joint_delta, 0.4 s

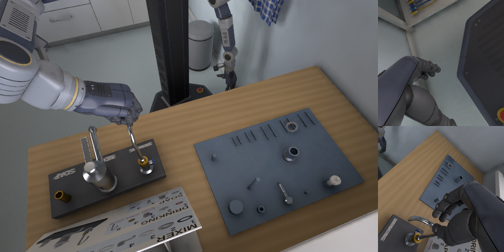R joints 78 95 -83 65 129 -97 -85, 427 -442 1085, 0 0 -100, 22 98 0, 7, tips 14 35 124, 24 57 125, 7 58 126, -10 41 63, -21 40 57. L joints -12 -19 14 37 23 -12 -24, 82 239 436, -49 0 -87, -87 0 49, 96, tips 15 12 123, 21 -106 124, 4 -106 125, -13 -107 122, -28 -104 102. Torso joints 605. Base. Camera 733 -467 1505, -42 28 -86, 57 82 0

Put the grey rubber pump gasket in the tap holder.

R498502502496501496501508t501496500i500505500m500505500r500500503l500499502 L500501500499500500500500 B500500500
